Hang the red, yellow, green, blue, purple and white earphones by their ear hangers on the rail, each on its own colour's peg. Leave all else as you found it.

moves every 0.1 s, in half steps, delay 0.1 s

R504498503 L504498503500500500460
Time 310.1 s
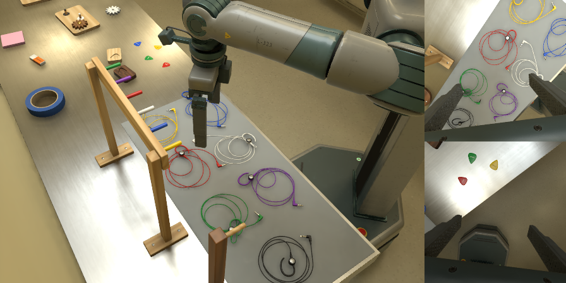C549 R492672546500600500521500598128e559617599 L506660403500600500521500598128e585598369

L497506508500504500460
L487522518500512500460
L472550534500526500460
R502498500 L454580551500542500500
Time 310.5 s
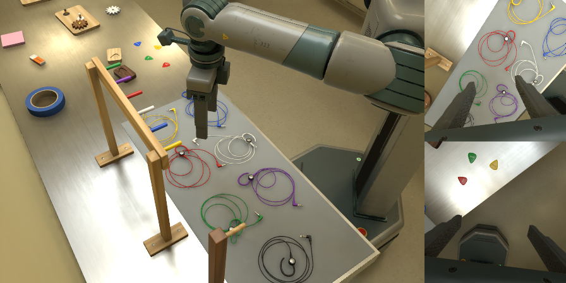C549 R492672546500600500521500598128e559617599 L504663406500600500526500597048e582599370

L442604561500554500500
L437618568500562502500
L440624564500566502500
L447626560502566502500
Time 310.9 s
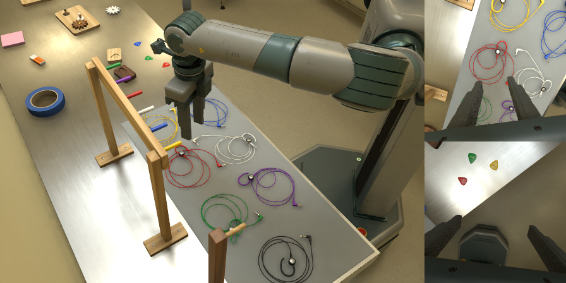C549 R492672546500600500521500598128e559617598 L494681415501600499555500584048e569603376

L461612546502558502500
R504498503 L476590530502544502500
L489556516502528502500
L497528508
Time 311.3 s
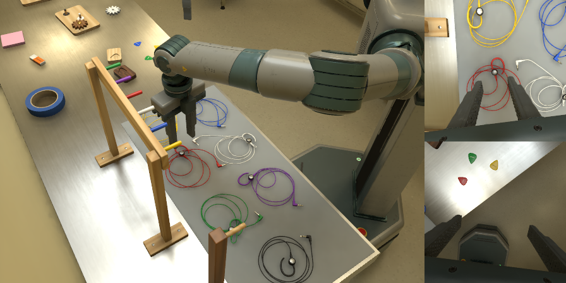C549 R492672546500600500521500598128e559617598 L489697421501600500576500565048e560609379

hold
hold
L502498502500502500500
hold
hold
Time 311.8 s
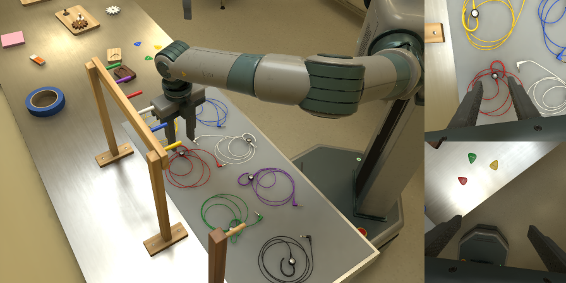C549 R492672546500600500521500598128e559617599 L488699421500600500577500563048e560610379

hold
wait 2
L506496503
L506494503
hold
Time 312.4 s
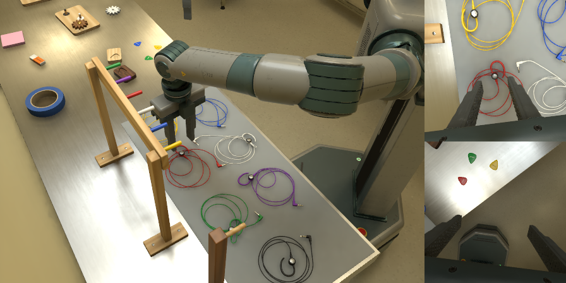C549 R492672546500600500521500598128e559617598 L489699421500600500578500563048e560610379

hold
hold
hold
L502516500500500500480
L500536498
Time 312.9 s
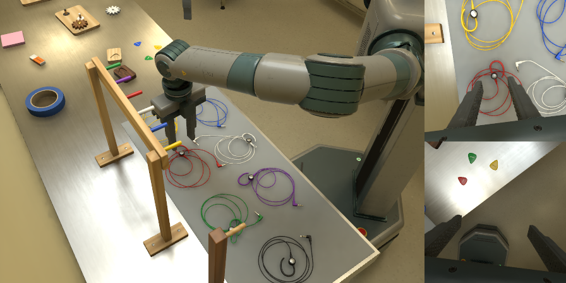C549 R492672546500600500521500598128e559617598 L489699421500600500578500563043e560610379

L500556498
L500562498
L502552500
L504536501
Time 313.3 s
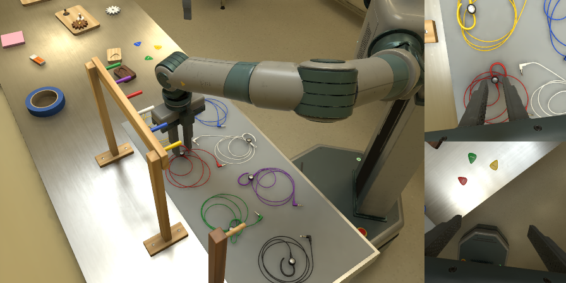C549 R492672546500600500521500598128e559617598 L488708421501600500578499563028e558614379

L504520503
hold
hold
hold
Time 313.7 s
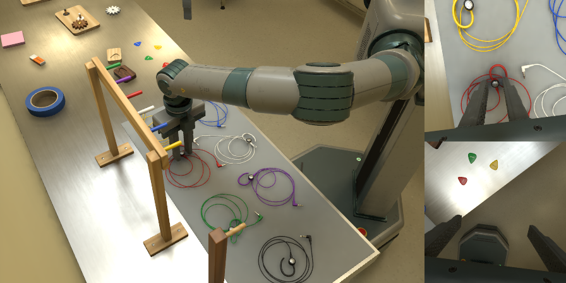C549 R492672546500600500521500598128e559617599 L489711421501600500578500563028e557615379

L502498500500498502484
hold
hold
L502498500500500500500
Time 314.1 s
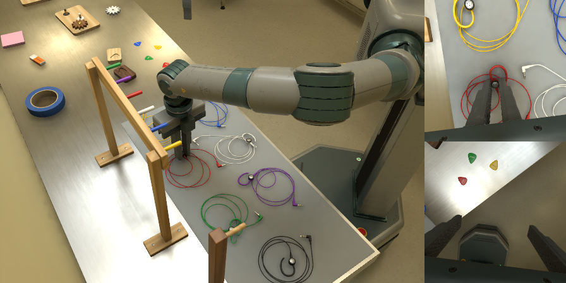C549 R492672546500600500521500598128e559617598 L488711421500600500577500564015e557615379

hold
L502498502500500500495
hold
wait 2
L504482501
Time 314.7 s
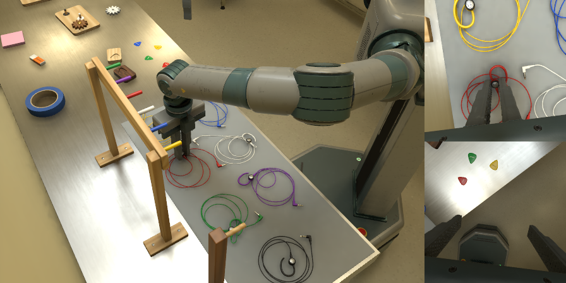C549 R492672546500600500521500598128e559617598 L488711421500600500577500564015e557615379

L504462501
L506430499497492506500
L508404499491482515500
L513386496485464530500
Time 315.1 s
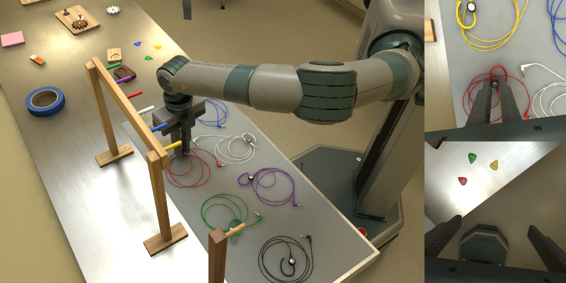C549 R492672546500600500521500598128e559617598 L489705421499600499576501565016e560611378

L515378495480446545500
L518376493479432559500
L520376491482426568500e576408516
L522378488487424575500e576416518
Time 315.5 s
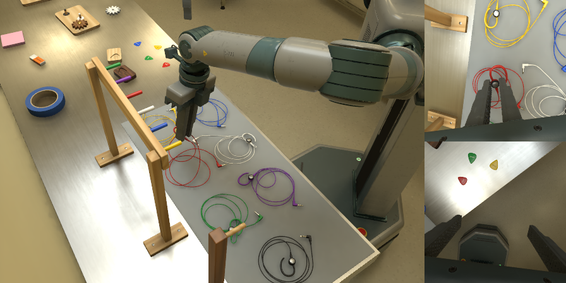C549 R492672546500600500521500598128e559617599 L490686420476596485551526582015e573596379

L523378486494426580500
L525380484501430586500e559456502
L525378484506436590500e543476496
L523378484512442594500e534486492
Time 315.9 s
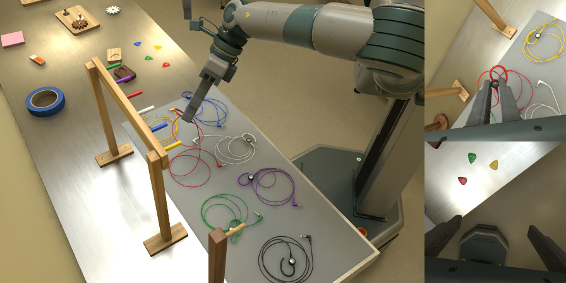C549 R492672546500600500521500598128e559617598 L494667417447577465499540591015e584588379

L520378481515448596500e524484500
L515380482519456597500e513488504
L511386486522464595500
L506406489519474578500
